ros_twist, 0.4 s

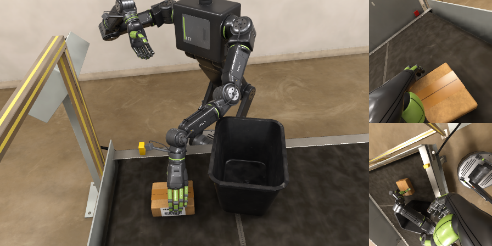R 420 -7 451, 26 96 -13, 4 -14 -99, 46, tips 15 17 124, 21 77 125, 4 77 125, -12 78 122, -27 80 109. L 679 326 59, -2 -15 -99, -74 -66 11, 96, tips 15 36 107, 21 -129 107, 4 -130 108, -13 -131 104, -31 -125 83. Camera 1167 871 1012, -56 -52 -64, -64 76 -6

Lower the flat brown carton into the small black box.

right_twist: {linear: {x: 0.000, y: 0.000, z: 0.000}, angular: {x: 0.00, y: 0.00, z: 0.00}}
right_gripper: {position: 0.046}
right_thumb: {thumb_x: 0.000, thumb_y: 0.000, thumb_z: 0.000}
right_index: {index_x: 0.000, index_y: 0.000, index_z: 0.000}
right_middle: {middle_x: 0.000, middle_y: 0.000, middle_z: 0.000}
right_ring: {ring_x: 0.000, ring_y: 0.000, ring_z: 0.000}
right_little: {little_x: 0.000, little_y: 0.000, little_z: 0.000}
left_twist: {linear: {x: 0.000, y: 0.001, z: -0.034}, angular: {x: 0.00, y: 0.00, z: 0.00}}
left_gripper: {position: 0.096}
left_thumb: {thumb_x: 0.000, thumb_y: 0.000, thumb_z: 0.000}
left_index: {index_x: 0.000, index_y: 0.000, index_z: 0.000}
left_middle: {middle_x: 0.000, middle_y: 0.000, middle_z: 0.000}
left_ring: {ring_x: 0.000, ring_y: 0.000, ring_z: 0.000}
left_little: {little_x: 0.000, little_y: 0.000, little_z: 0.000}
